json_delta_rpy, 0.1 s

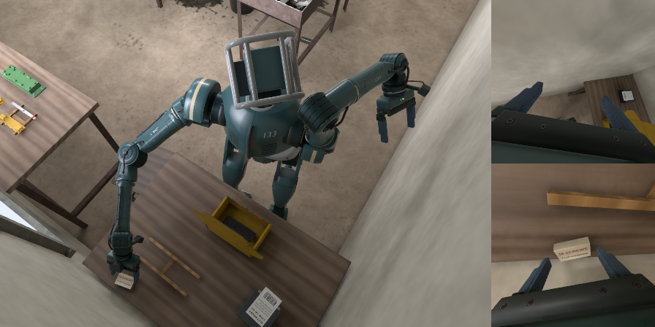R 670 -330 843, 50 0 -86, -2 100 -1, 87. L 5 437 1291, 48 43 -76, 78 -60 16, 110. Base. Camera 678 202 2227, -40 -17 -90, -34 94 -2

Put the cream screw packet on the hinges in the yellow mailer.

{"right": {"position": {"x": 3.9, "y": 0.8, "z": -7.0}, "rotation": {"roll": 0.0, "pitch": 0.0, "yaw": 0.2}}}
